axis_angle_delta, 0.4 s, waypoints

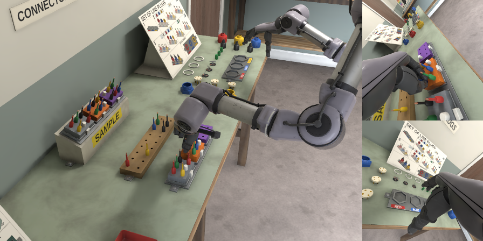R 514 -232 142, 23 0 -97, 97 -10 23, 96, tips 15 -12 123, 26 105 124, 5 106 125, -16 106 122, -40 102 103. L 439 411 51, 19 9 -98, -42 91 0, 1, tips 14 -41 123, 21 -55 124, 5 -58 125, -12 -43 56, -28 -41 51. Base. Camera -77 1185 786, 47 -68 -56, -82 -57 0

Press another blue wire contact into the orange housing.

right position: 0.0 0.0 0.0
left position: 0.1 -0.1 -0.1; gripper: 0.0; thumb: 0.1 -0.6 -0.2; index: 0.0 0.3 0.0; middle: 0.0 0.4 -0.1; ring: 0.0 0.0 0.0; little: 0.0 0.0 -0.1
base: 0.0 0.0 0.0
